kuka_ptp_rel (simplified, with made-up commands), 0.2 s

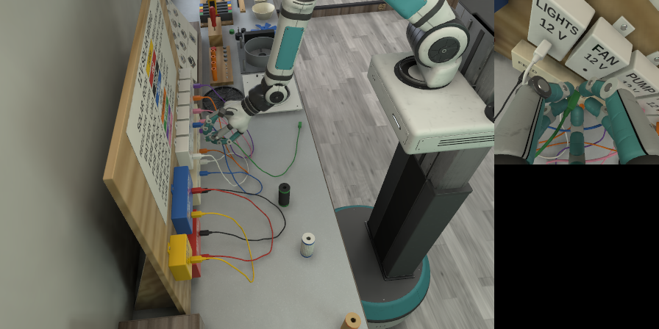R joints 8 42 125 -10 -40 111, 647 -51 261, 79 0 -62, -18 -95 -24, 22, tips 0 -19 146, 18 -6 147, 11 15 147, -11 16 147, -19 -7 146. Torso joints 922. Base. Camera 561 767 1059, -1 -65 -76, -100 8 -5

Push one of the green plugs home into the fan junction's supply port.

PTP_REL {A1 -0.32, A2 0.34, A3 -1.56, A4 0.13, A5 1.22, A6 0.22}
GRIP(18.3)
SET_little({little_x 0.9, little_y 0.0, little_z -0.1})
